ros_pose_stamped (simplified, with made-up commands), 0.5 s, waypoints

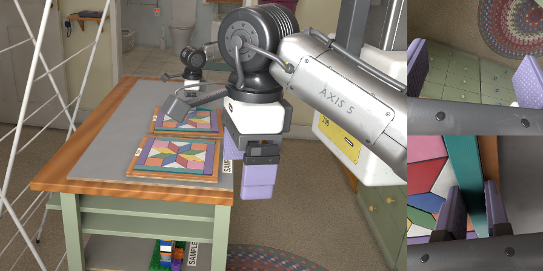R 361 -562 901, 0 0 -100, -15 -99 0, 23. L 419 368 1156, 0 0 -100, 0 -100 0, 94. Base. Camera 563 834 1419, -16 -90 -41, -99 16 5
right_pose: {position: {x: 0.3613, y: -0.5618, z: 0.9013}, orientation: {x: -0.997, y: 0.074, z: 0.000, w: 0.001}}
right_gripper: {position: 0.0227}
left_pose: {position: {x: 0.4193, y: 0.3683, z: 1.1559}, orientation: {x: -1.000, y: 0.000, z: 0.000, w: 0.000}}
left_gripper: {position: 0.0940}
base: {forward: 0.0000, left: 0.0000, turn_left: 0.000}

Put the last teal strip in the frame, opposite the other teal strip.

right_pose: {position: {x: 0.3613, y: -0.5618, z: 0.8993}, orientation: {x: -0.997, y: 0.074, z: 0.000, w: 0.001}}
right_gripper: {position: 0.0627}
left_pose: {position: {x: 0.4186, y: 0.3688, z: 1.1558}, orientation: {x: -1.000, y: 0.000, z: 0.000, w: 0.000}}
base: {forward: -0.0001, left: -0.0006, turn_left: 0.000}
